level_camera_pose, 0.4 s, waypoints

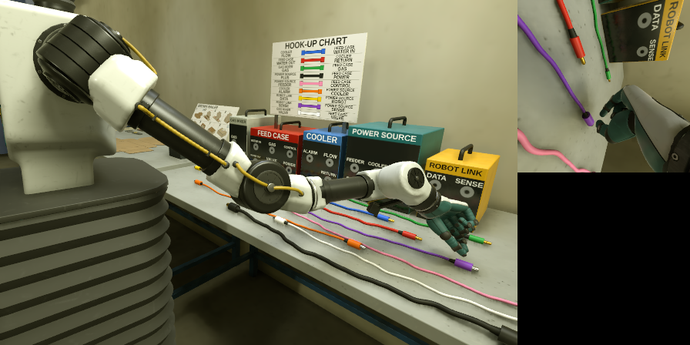R 464 333 582, 48 74 -46, 69 0 72, 0, tips 16 37 122, 16 60 123, 6 43 73, -10 40 64, -21 39 58. Base. Camera 377, 1 28 96, 100 -3 0
R616583396548574454569500572000t500500500i500500500m500500500r500500500l500500500 B500500500

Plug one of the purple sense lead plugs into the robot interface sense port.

R618574393530591471569501572017t499487502i499509502m500500502r500500501l500500502
